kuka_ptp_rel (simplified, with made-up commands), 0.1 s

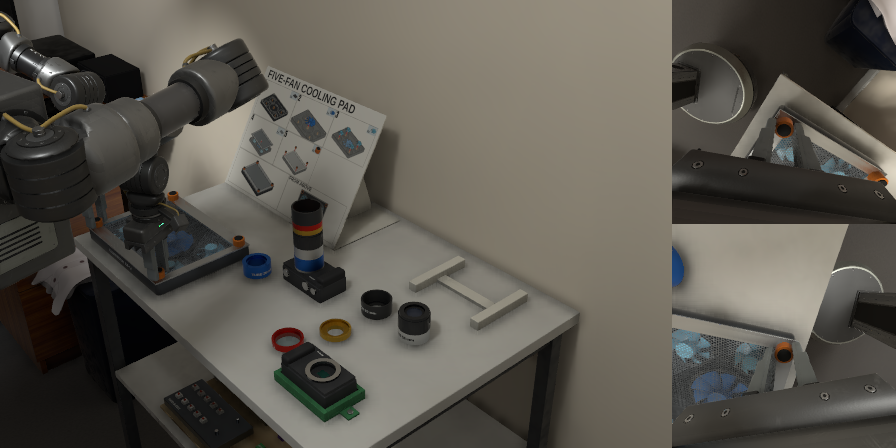R joints 93 -5 -122 109 -58 -7 -85, 383 -18 53, 0 0 -100, -97 -26 0, 24. L joints 87 36 -114 115 -68 -13 86, 434 246 53, 0 0 -100, 99 16 0, 23. Torso joints 775. Base. Camera -430 -1158 929, 66 56 -50, 63 -77 -3

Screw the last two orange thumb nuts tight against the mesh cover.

R: PTP_REL {A1 -0.96, A2 0.45, A3 1.38, A4 -0.40, A5 -1.66, A6 -0.29, A7 11.83}
R: GRIP(0.0)
L: PTP_REL {A1 0.27, A2 0.00, A3 -0.42, A4 -0.12, A5 0.38, A6 0.16, A7 -12.76}
L: GRIP(0.0)
